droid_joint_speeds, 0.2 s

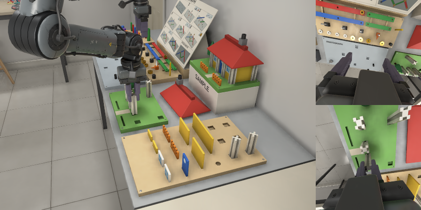R joints -23 19 -44 102 12 -73 -55, 165 -98 80, 0 -1 -100, 100 1 0, 19. L joints -22 -1 5 117 6 -94 -11, 300 280 196, 0 0 -100, 0 -100 0, 94. Torso joints 687. Base. Camera 2 -941 611, 24 80 -55, 95 -30 -1

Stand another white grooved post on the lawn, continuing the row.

[0.00, -0.03, 0.03, -0.07, -0.05, 0.07, -0.01, 1.00, 0.00, 0.00, 0.00, 0.00, 0.00, 0.00, 0.00, 0.00, 0.000, 0.000, 0.000, 0.00]
